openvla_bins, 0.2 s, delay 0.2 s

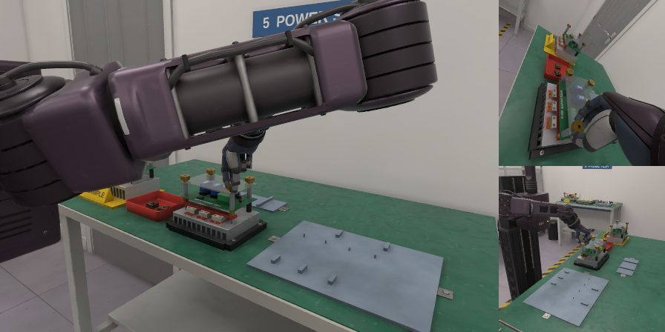R -34 40 662, -1 97 23, -31 -23 92, 13, tips 13 27 104, 20 54 105, 4 52 104, -8 34 51, -17 33 46. Base. Camera 324, 2 -97 -24

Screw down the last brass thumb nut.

128 128 128 127 203 148 0 128 128 128 128 128 128 128 128 128 128 128 128 128 129 128 128 128 128
